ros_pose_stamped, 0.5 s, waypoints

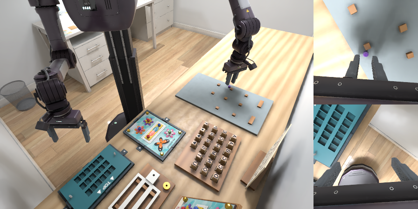R 518 -104 110, 17 -6 -98, -1 -100 6, 110. L 153 606 48, 0 0 -100, 36 -93 0, 26. Base. Camera 876 243 646, -69 -4 -72, 0 100 -5
right_pose: {position: {x: 0.5183, y: -0.1039, z: 0.1100}, orientation: {x: 0.996, y: -0.001, z: 0.086, w: 0.028}}
right_gripper: {position: 0.1100}
left_pose: {position: {x: 0.1532, y: 0.6057, z: 0.0485}, orientation: {x: 0.983, y: 0.181, z: 0.000, w: 0.002}}
left_gripper: {position: 0.0259}
base: {forward: 0.0000, left: 0.0000, turn_left: 0.000}

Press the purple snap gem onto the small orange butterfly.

right_pose: {position: {x: 0.5188, y: -0.1037, z: 0.1098}, orientation: {x: 0.996, y: -0.001, z: 0.086, w: 0.029}}
left_pose: {position: {x: 0.1535, y: 0.6052, z: 0.0267}, orientation: {x: 0.983, y: 0.181, z: 0.001, w: 0.001}}
base: {forward: 0.0001, left: -0.0001, turn_left: 0.000}
